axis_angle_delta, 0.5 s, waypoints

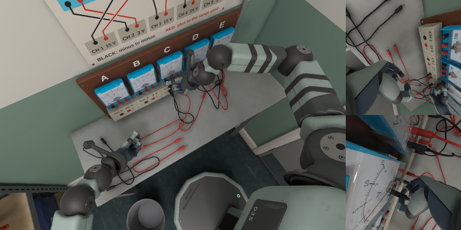R 547 -274 138, 82 42 -38, -21 -38 -90, 1, tips 12 29 90, 15 47 92, 6 37 53, -9 36 47. L 500 -49 167, 6 -100 -6, -5 -6 100, 12, tips 14 -22 90, 15 -56 92, 5 -37 62, -8 -33 55. Base. Camera 301 22 762, 23 -30 -93, -81 -58 -1

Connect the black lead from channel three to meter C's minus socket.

right position: 0.6 -0.4 0.3; rotation: 0.83 -0.54 -0.14 4.1; gripper: 0.0; thumb: 0.5 1.5 -0.8; index: 0.4 -1.5 -1.0; middle: 0.0 0.0 0.1; ring: 0.0 -0.1 0.0
left position: 0.1 0.1 0.0; gripper: 1.1; thumb: 0.0 0.0 0.0; index: 0.0 -0.1 0.0; middle: 0.0 0.0 0.0; ring: 0.0 0.0 0.0
base: 0.0 0.0 0.0
